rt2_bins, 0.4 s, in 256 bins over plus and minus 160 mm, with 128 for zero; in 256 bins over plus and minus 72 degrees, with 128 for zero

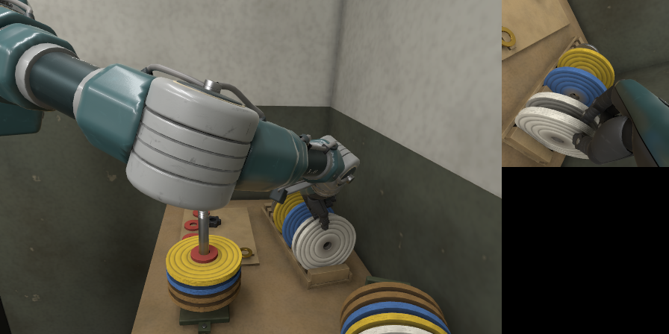R 601 -261 159, 37 -9 -92, 26 97 1, 0, tips 16 37 124, 18 57 125, 6 44 69, -10 40 60, -21 40 55. Base. Camera 135 -718 527, 48 80 -36, 86 -50 4

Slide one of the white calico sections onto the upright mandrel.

0 122 125 172 126 135 120 255 128 128 128 128 128 128 128 128 126 128 129 127 127 128 126 128 128 128
